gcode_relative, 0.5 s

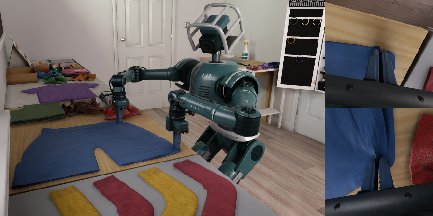R 463 -195 815, -1 -1 -100, -1 -100 1, 5. L 348 199 815, 0 2 -100, 0 100 2, 3. Base. Camera 905 1178 1337, -43 -85 -30, -90 44 1

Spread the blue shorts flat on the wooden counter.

T1 G91 G1 X-0.2 Y1.9 Z1.0 A-0.1 B-0.3 C0.0 S6.1
T2 G91 G1 X0.6 Y-1.7 Z0.0 A0.0 B0.0 C0.0 S6.0
